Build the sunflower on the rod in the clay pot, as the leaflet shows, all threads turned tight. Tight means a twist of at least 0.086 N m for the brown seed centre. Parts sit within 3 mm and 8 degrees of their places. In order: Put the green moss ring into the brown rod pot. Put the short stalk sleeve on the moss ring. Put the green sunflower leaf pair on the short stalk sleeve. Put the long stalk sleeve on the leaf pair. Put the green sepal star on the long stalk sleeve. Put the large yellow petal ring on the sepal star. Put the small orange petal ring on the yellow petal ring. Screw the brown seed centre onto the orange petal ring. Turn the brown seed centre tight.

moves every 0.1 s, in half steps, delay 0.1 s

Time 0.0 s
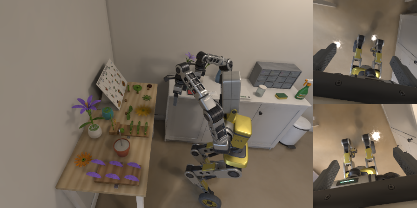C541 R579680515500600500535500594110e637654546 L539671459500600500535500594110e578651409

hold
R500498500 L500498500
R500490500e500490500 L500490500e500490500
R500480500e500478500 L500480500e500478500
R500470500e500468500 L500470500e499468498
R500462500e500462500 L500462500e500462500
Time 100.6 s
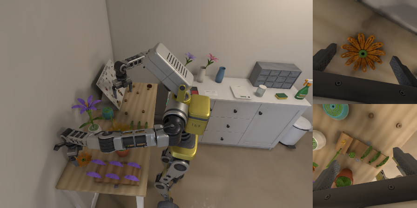C541 R449688488500600500576500565110e499638540 L387745398500600500484500599110e450666372

hold
L500506502500510500500
L499514504500520500500
L499524504500528500500
L499530504500532500500
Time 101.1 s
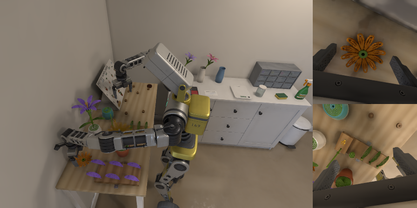C541 R449688488500600500576500565110e499638540 L387746399500600500491500600110e450667373

L499534504500522500500
L499530502500510500500
L500518502
L500506500
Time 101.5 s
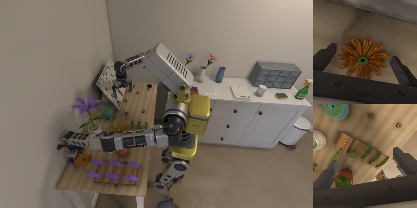C541 R449688488500600500576500565110e499638540 L386753400500600500507500600110e450673377

hold
hold
L500500500500500500482
hold
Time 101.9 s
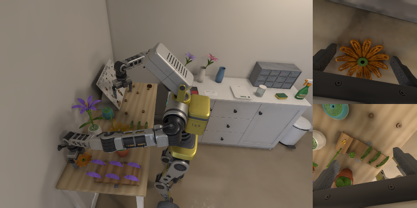C541 R449688488500600500576500565110e498638540 L387753400500600500507500600107e450673377

hold
hold
hold
hold
hold
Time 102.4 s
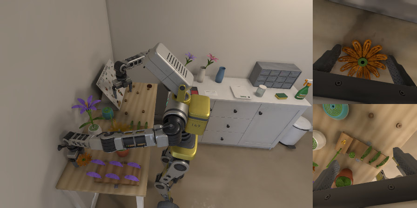C541 R449688488500600500576500565110e498638540 L387753400500600500507500600092e450673377

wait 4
L500482500
L500460500500498500500
L502432500
L504412499500496498500
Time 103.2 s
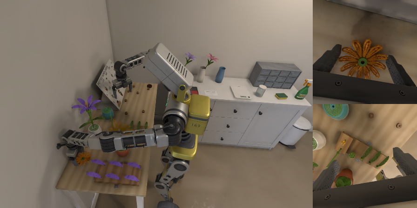C541 R449688488500600500576500565110e498638540 L387748399500600500507500600092e450670375

L508396500500494498500
L515392502500494500500
L523394503500492500500
L532398503500490500500
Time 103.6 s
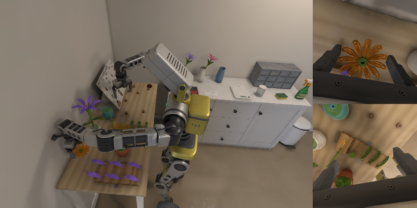C541 R449688488500600500576500565110e498638540 L390723400500600500502500600092e451654365

L545404506500488500500e523434457
L560410508500484498500
L573420511500482498500
L580428515500482500500
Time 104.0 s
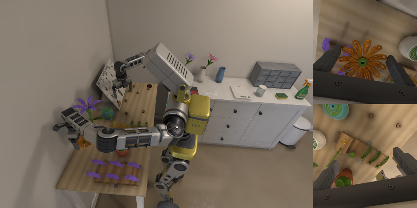C541 R449688488500600500576500565110e498639540 L400705401500600500492500600092e455643358

L584436523500484502500
L584442533500486502500
L580456550e517464496
L576472566e506468517
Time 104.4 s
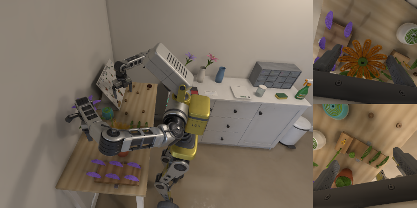C541 R449688488500600500576500565110e498639540 L417692407497600500481500598092e462634349

L565490579e493478537
L553502584501504496500e485486549
L539506569
L526506547501504498500
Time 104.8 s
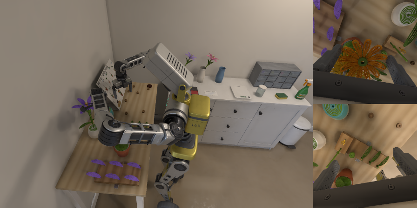C541 R449688488500600500576500565110e498638540 L431690423499600500483500598092e461629356

L512504524
hold
hold
hold
hold
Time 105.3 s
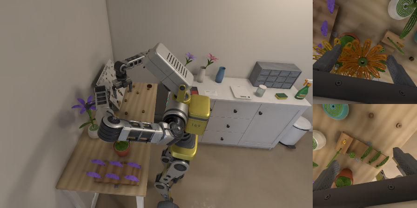C541 R449688488500600500576500565110e498638539 L433691427500600500484500599092e460628361

L510500489
L522500480
L532500472
L537500466
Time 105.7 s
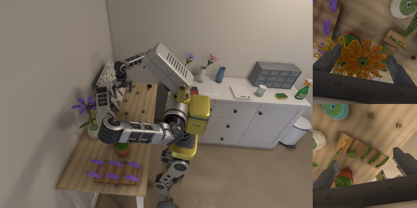C541 R449688488500600500576500565110e499638540 L436691425499600500484500599092e461628358

L540500461
L540500461
L536500469
L527500477e517496475
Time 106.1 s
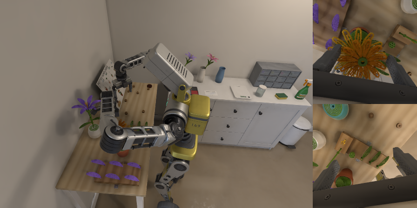C541 R449688488500600500576500565110e499639540 L444691417499600500484499599092e465629349

L513500486
hold
L500500500
hold
L500502500
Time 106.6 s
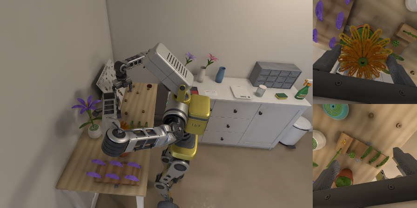C541 R449688488500600500576500565110e499638540 L447691414499600500484500599092e467628345

L502508500
L502516500
L500516500
L500512500
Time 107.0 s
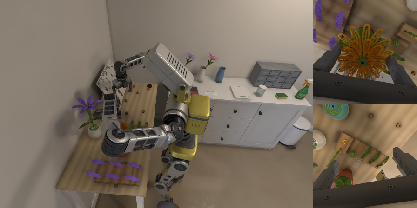C541 R449688488500600500576500565110e499638540 L447693414500600500484500599092e467629345

L500508500
hold
hold
hold
L500508500
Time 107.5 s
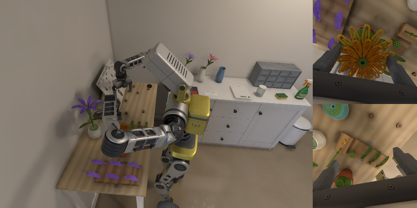C541 R449688488500600500576500565110e499638540 L447694414500600500484500599092e466630345

L500518500
L500520500
L500516500
L500510500
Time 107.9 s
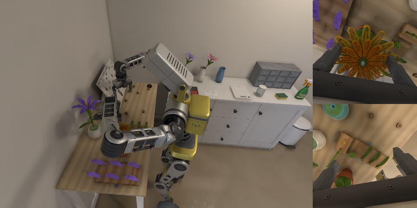C541 R449688488500600500576500565110e499638540 L447698414500600500484500599092e465631345

hold
hold
hold
R500500500500500500460 L500500500500500500518
hold
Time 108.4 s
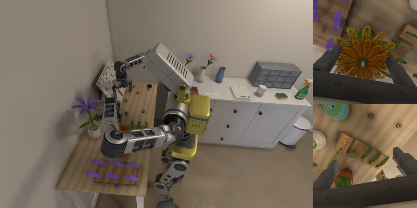C541 R449688488500600500576500565110e499638540 L447699414500600500484500599092e465632345

hold
hold
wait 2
R501500504 L500494500
R505498511500502500500 L500482500
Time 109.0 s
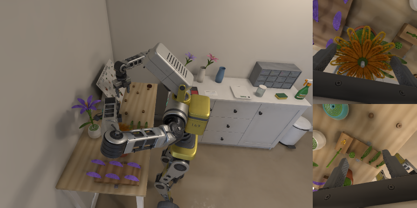C541 R449688488500600500576500565070e498638540 L447699414500600500484500599110e465632345

R511504526500506500500 L494476491
R518514547500510498500 L482476476
R525526568498514499500 L465476457500498498500
R531532583498518499500 L450474440500496498500e522506466
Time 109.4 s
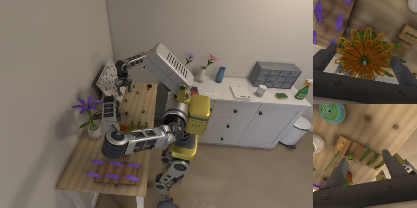C541 R451689493500600500578500562070e502640544 L445694412500600500484500599110e467631343

R535536590500518500500 L445480425500496498500e525510461
R535538592500516500500 L445492417500496500500e525518459
R533540591500516500500 L448510414500496500500e523526459
R533542591500514498500 L454526412498496500500e522530462
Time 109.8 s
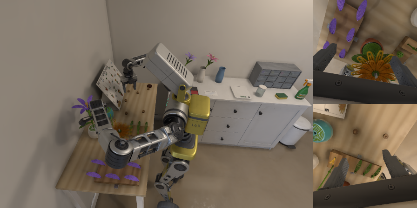C541 R458697512500600499586500552070e516646555 L434690397501600501481500598110e472634335

R533544591500512500500 L460536411499496502500e522532464
R533544591502512500500 L462540413e524530465
R533544591502512500500 L466540412
R531544591502512500500 L467538409498504500500
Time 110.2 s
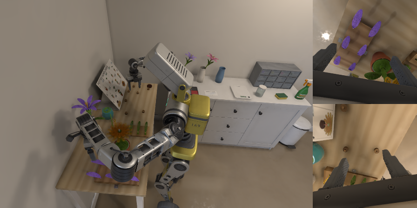C541 R465706532501600499590500543070e531652561 L425697378500600501479499598110e477640327

R533544591502512501500 L470536411498506500500
R533544591502510501500 L473534416500506500500
R533544591502508500500 L478528427500504500500
R531546591 L483520447498504500500
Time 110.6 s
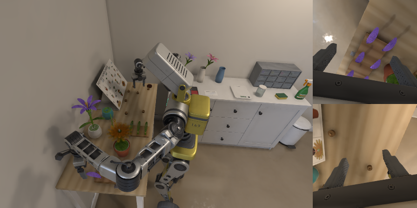C541 R472716551500600500594500535070e543657564 L419705359500600501482500598110e481647322

R532546589500504500500 L488512470
R532546589 L497504488
R533544591502500501500 L500500498
R533544591502496501500
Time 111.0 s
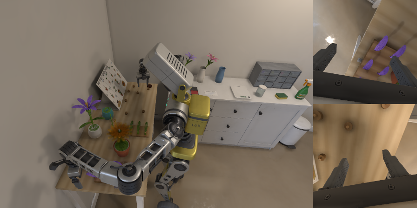C541 R479726571500600500595500532070e550660564 L416708351500600500484500599110e482649321

R532546589500494500500
R534546588500492500500
R534544586502490500500e486502501
R531542583502492500500
